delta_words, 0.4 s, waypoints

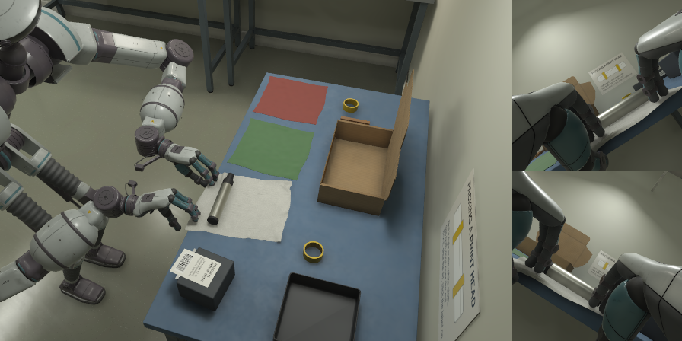R -202 1082 809, 78 61 -12, 60 -79 -10, 76, tips 13 -27 146, 30 69 155, 5 70 155. L -160 1081 950, 66 69 -31, -63 73 28, 26, tips 18 -24 153, 30 -69 155, 6 -70 155. Base. Camera 1939, 0 74 68, 100 0 0

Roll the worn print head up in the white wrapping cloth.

R right 1 down 1 tipaway 0 close 1t500500500i501499499m500500500 L right 1 down 5 near 1 tipnear 4 tipright 9 close 1t500500500i500501500m499502499 B500500500
